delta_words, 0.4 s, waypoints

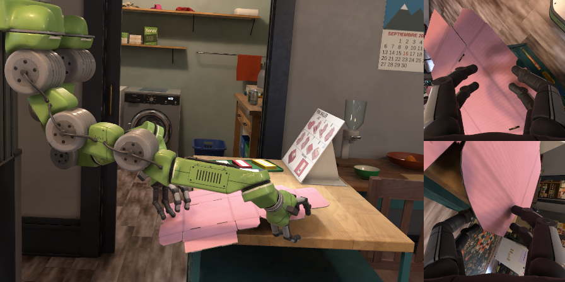R 267 465 1331, 55 56 62, 37 -83 42, 59, tips 18 -38 147, 18 37 147, -18 37 147, -18 -37 147. L -82 494 1455, 38 83 -41, -56 56 61, 59, tips 19 38 146, 18 -38 147, -18 -38 147, -18 36 146. Base. Camera 1364, 1 18 98, 100 -6 0

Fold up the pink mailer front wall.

R left 2 away 26 tipaway 0 open 1t500500500i500500500m500500500r500500500 L tipaway 0 open 1i500500500m500500500r500504501 B501500500
